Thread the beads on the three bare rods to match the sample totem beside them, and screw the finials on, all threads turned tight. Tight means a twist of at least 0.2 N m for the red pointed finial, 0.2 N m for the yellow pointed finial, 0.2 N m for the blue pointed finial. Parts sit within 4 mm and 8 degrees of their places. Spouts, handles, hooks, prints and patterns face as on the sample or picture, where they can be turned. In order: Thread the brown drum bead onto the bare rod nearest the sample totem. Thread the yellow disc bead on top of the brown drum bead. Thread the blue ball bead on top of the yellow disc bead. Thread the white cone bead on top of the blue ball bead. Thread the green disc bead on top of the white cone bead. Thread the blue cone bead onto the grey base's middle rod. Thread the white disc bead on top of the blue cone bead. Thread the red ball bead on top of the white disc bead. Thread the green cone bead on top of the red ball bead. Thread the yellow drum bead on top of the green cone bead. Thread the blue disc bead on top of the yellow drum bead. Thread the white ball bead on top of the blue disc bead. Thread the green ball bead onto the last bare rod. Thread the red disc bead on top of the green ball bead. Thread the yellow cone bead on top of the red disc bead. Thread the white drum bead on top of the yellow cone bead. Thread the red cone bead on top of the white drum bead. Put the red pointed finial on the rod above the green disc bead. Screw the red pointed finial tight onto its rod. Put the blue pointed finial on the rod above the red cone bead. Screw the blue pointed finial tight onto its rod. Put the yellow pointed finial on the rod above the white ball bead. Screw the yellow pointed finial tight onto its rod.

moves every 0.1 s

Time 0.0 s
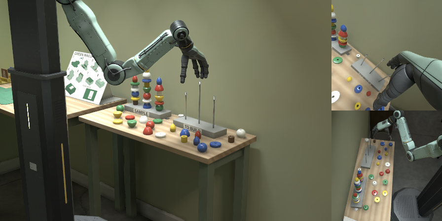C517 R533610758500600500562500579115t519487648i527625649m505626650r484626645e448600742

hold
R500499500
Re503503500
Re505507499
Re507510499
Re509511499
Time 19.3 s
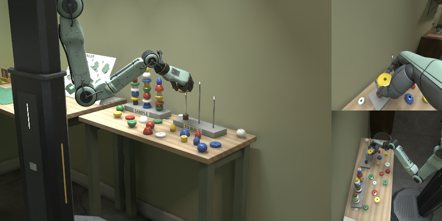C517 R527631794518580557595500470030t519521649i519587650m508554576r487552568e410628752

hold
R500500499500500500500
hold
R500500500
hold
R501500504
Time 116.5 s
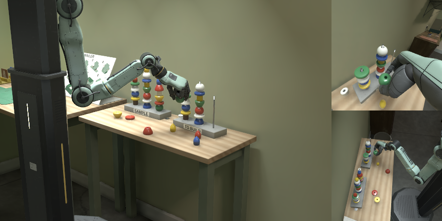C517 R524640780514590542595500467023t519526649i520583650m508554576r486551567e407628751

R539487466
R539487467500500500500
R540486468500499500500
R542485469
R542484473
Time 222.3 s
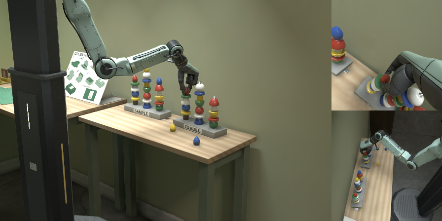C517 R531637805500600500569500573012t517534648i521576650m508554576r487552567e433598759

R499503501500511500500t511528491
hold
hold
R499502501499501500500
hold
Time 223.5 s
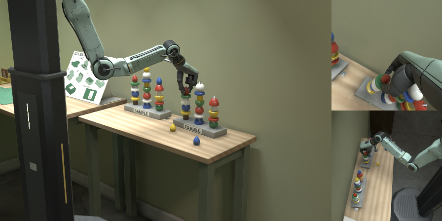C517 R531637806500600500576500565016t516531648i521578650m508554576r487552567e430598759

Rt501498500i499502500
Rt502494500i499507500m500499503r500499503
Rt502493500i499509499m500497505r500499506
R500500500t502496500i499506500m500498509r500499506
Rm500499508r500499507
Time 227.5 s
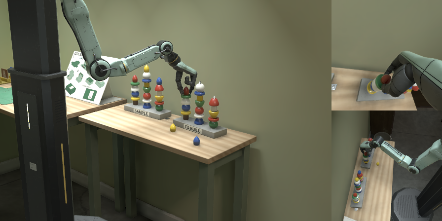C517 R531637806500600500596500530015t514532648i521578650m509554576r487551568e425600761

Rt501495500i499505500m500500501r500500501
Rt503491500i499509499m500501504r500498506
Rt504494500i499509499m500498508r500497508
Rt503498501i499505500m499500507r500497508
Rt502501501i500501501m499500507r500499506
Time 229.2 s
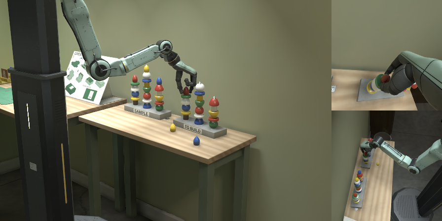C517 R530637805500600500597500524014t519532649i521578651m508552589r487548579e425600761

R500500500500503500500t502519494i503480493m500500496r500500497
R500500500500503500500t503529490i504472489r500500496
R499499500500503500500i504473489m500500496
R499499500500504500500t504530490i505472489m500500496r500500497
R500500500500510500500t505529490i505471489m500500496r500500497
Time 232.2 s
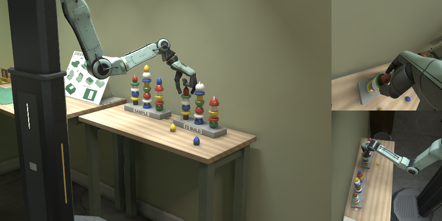C517 R530638805500600500599500488026t519525649i520588650m508553586r487548578e426599765

Ri500499500
Rm500500502
Ri500499500
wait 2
R500499500500489500500
R500499500500478500500
R500499500500472500500
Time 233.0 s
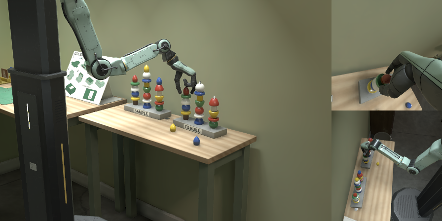C517 R530638805499600499600501504025t519525649i520587650m508552589r487548579e425599763

R500498500501470500500
R500499500501470500500
R501499500501469500500
R501499500500468500500
R500499500500468500500
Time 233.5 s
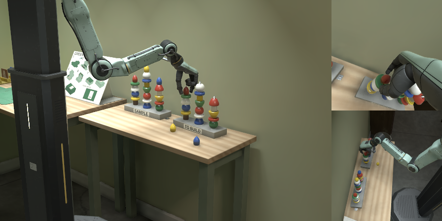C517 R530637806500600499581501559025t519525649i520587650m508552589r487548579e429599759

R500499500501467500500
R500500500501467501500
R500500500500469501500
R501500500500474500500
R500500500500485500500
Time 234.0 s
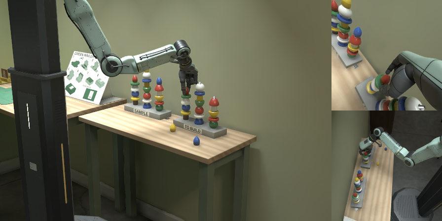C517 R531637806501600500534500594025t519525649i520587650m508552589r487548579e441594759

hold
hold
R500499499
Rt501501500i500499500
R501500500500501501500t500505500i500495500
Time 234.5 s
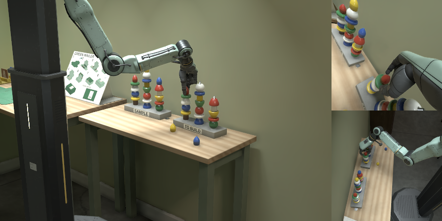C517 R530637806500600500531500595025t519526649i520587650m508552589r487548579e443593759

R501500500500503501500t501508500i501492500
R500500500500503500500t500511500i501490500
R499500500500503500500t500511500i501489500
R499500500500503500500t500501500i500499500
R500500501500502500500t501510497i501490497m500500498r500500498
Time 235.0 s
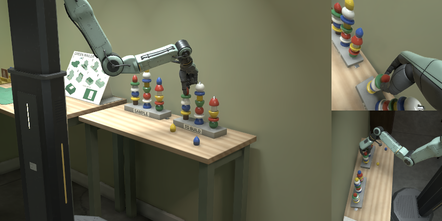C517 R530637805500600500536500593013t519533649i520579651m508552589r487548579e442594759

R500501501500502500500t502520493i503480493m500500496r500500496
R500500500500503500500t503526491i504476491
R500500500500503500500m500500496r500500496
R500500501500504500500t504528491i505474491m500500496r500500497
R500500500500510499500m500500496r500500497
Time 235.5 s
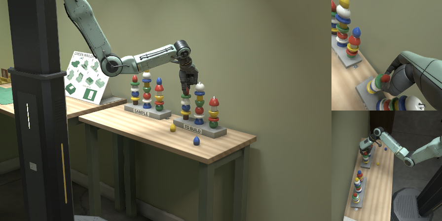C517 R531637805499600500541500591011t519534648i521576649m508553584r487549574e440594759

R500501500500517500500m500500496r500501497
R499502501500520500500
R499503501500519500500m500500496r500501497
R500503500500512500500t509528491r500501497
hold
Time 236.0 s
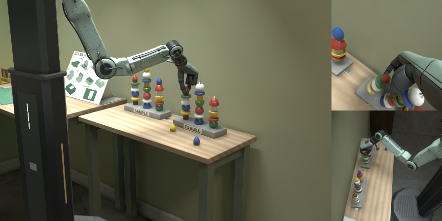C517 R530637806500600501566500575010t513535648i524575650m508553578r487550569e433597759

Rt513527491i501476491m500501498r500501498
hold
hold
Rt514528491r500501500
hold
Rt516528491
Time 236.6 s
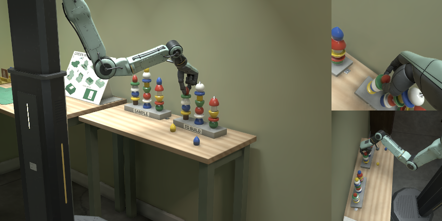C517 R530637806500600501566500575011t514535648i523575650m508554576r487552567e433597759

hold
hold
Rt507515496i500488496
Rt499500500i500499500
Rt499500500i500501500
Rt500499500
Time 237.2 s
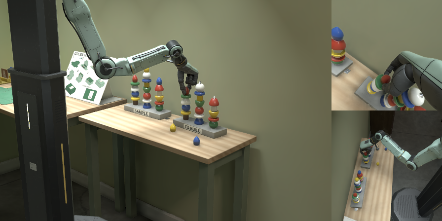C517 R530637806500600500566500575013t513533648i523577650m508554576r487552567e433597759

Ri500501500
Rt501499500i500501500
Rt501496500i499505500m500500501r500500501
Rt504492500i498510500m500499506r500498505
Rt504494500i497508500m500500507r500497508
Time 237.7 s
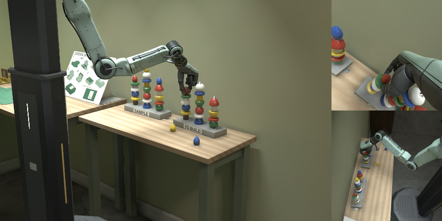C517 R531638806500600500567500575020t515528648i522583650m508553578r487551569e433597759

Rt504497500i498504500m500500507r500497508
Rm500500507r500499506
Rm500499506r500500504
Rm500500503
Rm500500502
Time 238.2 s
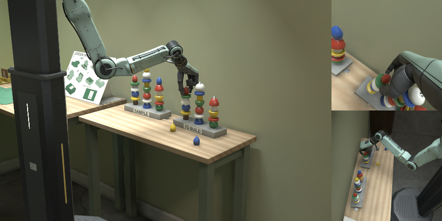C517 R531638806500600500567500575025t519525648i520587650m508552589r487549579e433597759

Rr500500501
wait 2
R500499500500501500500t501503500i500497500
R500498500500503500500t501506500i500494500
R500498500500503500500t501509500i501491500
R500498500500503500500t500510500i501489500
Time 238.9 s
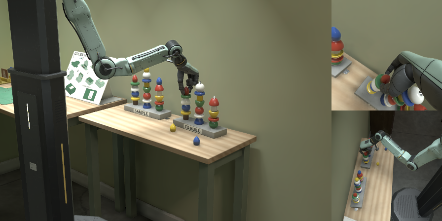C517 R531637806499600500569500572015t520531648i521580650m508552589r487549580e432598759

Rt500506500i501489500
R500499500500502500500t500504498i500495498r500500499
R500500500499503500500t502515495i502486494m500500497r500500497
R500500500499503500500t502522493i503480492m500500496r500500496
R500499500500503500500t502517496i502485495
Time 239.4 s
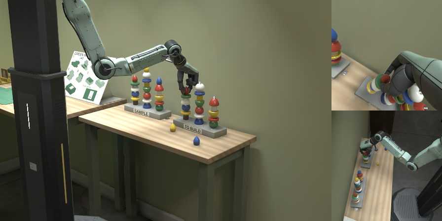C517 R531637806499600500573501569012t519533648i521577649m508553586r487549576e432598759

R500499500500504499500t503520495i503482495m500500496r500500497
R500500500500510499500t504522494i504479494m500500496r500500497
R500500500500517500500t504525492i504477492m500500496r500500497
R500501500500520500500t505526492i503476491m500500496r500501497
R500502500500520500500m500500496r500501497
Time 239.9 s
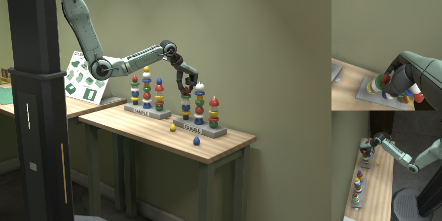C517 R531637806500600500588500547012t515533648i521576649m508553580r487549572e428599760

R500502500500512500500t508526492r500501497
R500502499t511526492m500501497r500501497
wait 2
Rt512527492r500501499
hold
R500502499500501500500
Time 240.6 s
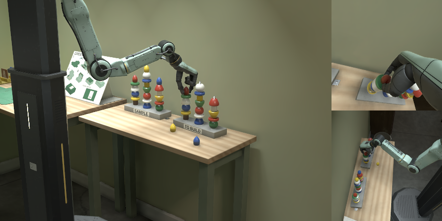C517 R530637806500600500591500542012t514533648i521575649m508554576r487551568e427599760

Rt513527492m500500499
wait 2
Rt507514497i501489497
Rt499500500i500499500m500500501
Rt500499500i500501500
hold
Rt501500500i500501500
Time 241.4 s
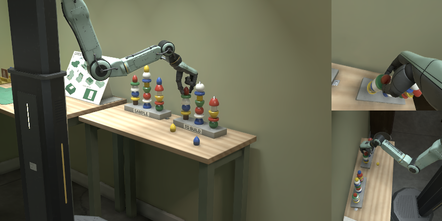C517 R531637806500600500591500541015t513531648i521578649m508554576r487551568e426599760

R500501499t501499500
Rt501495500i499504500r500500501
Rt504492500i499508500m500499506r500498505
Rt504495501i499508500m500500507r500499506
Rt504498500m500500507r500499506
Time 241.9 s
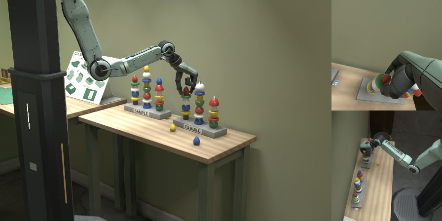C517 R531638805500600500591500541025t517525648i520585650m508553581r487550572e426599760

Rt502501500m500500507r500499506
Rm499499506r500499505
Ri500499500r500499504
hold
Ri500499500m500500501
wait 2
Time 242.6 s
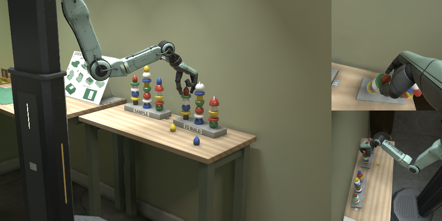C517 R531638805500600500591500541024t519526648i520587650m508552589r487548579e426599760

R500499500500501500500t501502500i500498500
R500498500500502500500t501506501i500494501
R500498500500503500500t501509501i501491501
R500498500500503500500t500510500i501489500
R499499500500503500500t500511500
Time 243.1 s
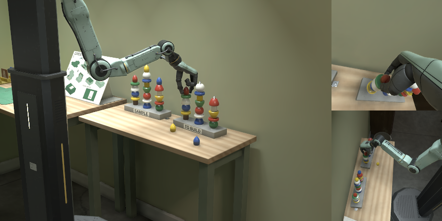C517 R530637805500600500593500537013t519533649i521578651m508552589r487548579e426599760

R500500501499503500500t500501499i500497499
Rt501510497i501488497m500500499r500500499
R500500500500502500500t502520493i503478493m500500496r500500496
R500499500500503500500t504529490i505471489
R500499500500504500500m500500496r500500496
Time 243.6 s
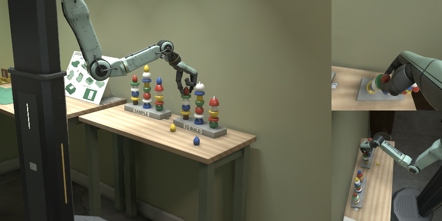C517 R531637806500600500595500532011t518534648i521576650m508552586r487548576e426599761

R500500500500510500500m500500496r500500497
R500501500500517500500m500500496r500500497
R500502500500521500500m500500496r500501497
R500502499500520500500
R500502499499512500500t511529491m500500496r500501497
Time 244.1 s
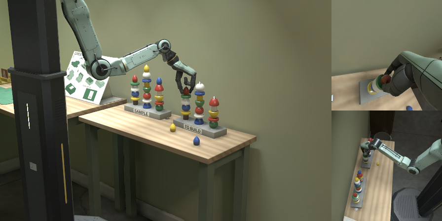C517 R531637806500600500600500502010t512534648i521575650m508553580r487549571e425599763

hold
R499502498t514529491i504474490m500501497r500501497
hold
hold
Rt514529490m500501499r500501499
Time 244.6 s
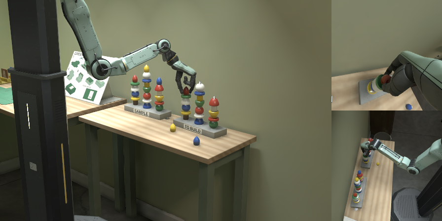C517 R531637806500600500600500501011t513534648i521575650m508554577r487551568e425599763

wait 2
Rt507515497i501486496
Rt499500500i500499500
Rt500499500i500501500r500499500
hold
Rt501500500i500501500
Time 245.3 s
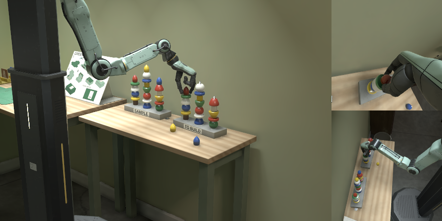C517 R531637806500600500600500500015t513532648i522578650m508554576r487551567e425599763

Rt501499500
Rt500495500i499504500m500499501r500500501
Rt503492500i498509499m500499506r500499506
R500500500t505494500i498510499m500498509r500497507
Ri499505500m500498509r500498508
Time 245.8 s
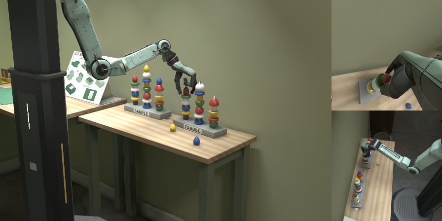C517 R530638805500600499600500500026t517525648i520587650m508552583r487548574e425599763

Rt503500500m500500507r500499506
Rm500500503r500501505
Ri500499500m500501502
Ri500499500m500500502
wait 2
R500499500500501500500t501502501i500497500
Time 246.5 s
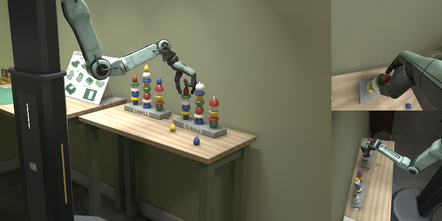C517 R530638805500600500600500500025t519525648i520587650m508552589r487549579e425599763

R500498500500503500500t501506501i501493500
R500498500500503500500t501509500i501490500
R500498500500503500500t500511500i501489500
R500499500500503500500t500511500
R500499500500502500500t500506498i500494498m500500499r500500499
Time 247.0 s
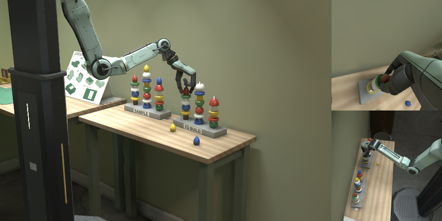C517 R530637805500600500600500495013t519533650i521578651m508552589r487549579e426599764

R500500500500502500500t502516494i503484494m500500497r500500497
R501500500500503500500t503526490i505474490m500500496r500500496
R500499500500503500500m500500496
R500499500500504500500t503528491i504474491m500500496r500500497
R500499500500510500500m500500496r500500497
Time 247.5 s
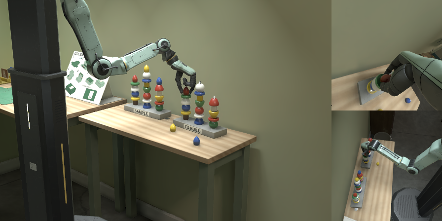C517 R530637805500600500599500489011t520534648i523577650m508552584r487549575e426599765

R500500500500517500500m500500496r500500497
R500501501500520500500m500500496r500501497
R500502500500519500500
R500502500500511500500t508527491m500500496r500501497
hold
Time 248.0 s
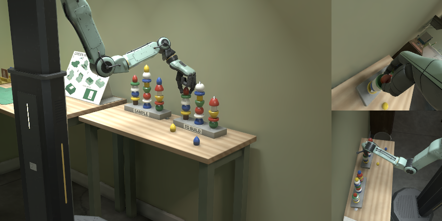C517 R531637806501600500592500460010t514534648i524575650m508552578r487550571e429597769

Rt512527491m500501498r500501497
hold
R500501500499501501500
R500501500499506501500t513527491m500501499r500501499
R500502500500512500500
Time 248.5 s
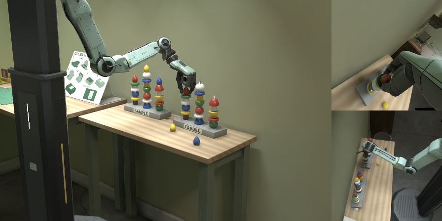C517 R531637805500600500590500457010t515535648i525575650m508553576r487551568e430597770

R499501500500514500500
R499501500500513501500t516527491
R500501500500509501500
Rt517527491i500476490
hold
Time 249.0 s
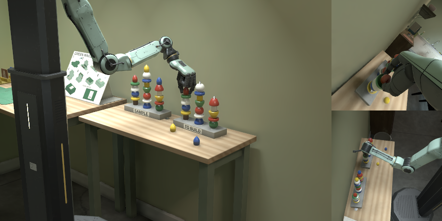C517 R531637806500600500581500442010t514535648i524575650m508554576r487552567e433595773

Rt518528491i500476491
R499501499
Rt519528491i503477492
hold
hold
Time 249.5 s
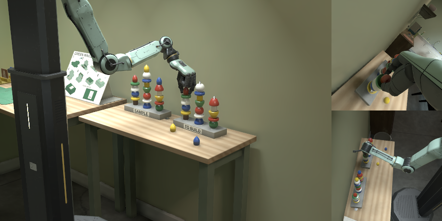C517 R531637805500600500581500442011t517534648i522576650m508554575r487552567e433595773

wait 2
Rt509515496i500488496
Rt501500500i500499500
Rt500499500i500501500
hold
Rt501500500i500501500
Rt501499500
Rt501495500i499504500m500500501r500500501
Rt502491500i498509500m500499506r500498505
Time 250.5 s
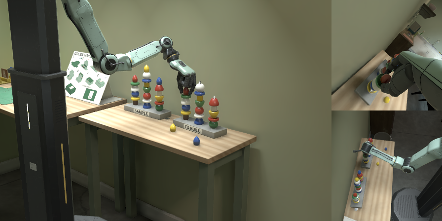C517 R530638805500600500581500441017t517531648i522579650m508554576r487552567e433595773

Rt502494500m500498509r500499506
Ri498504500m500498509r500499506
Rt501500500m500500507r500499506
Rt501501500m500501505r500499505
Rm500500503r500498505
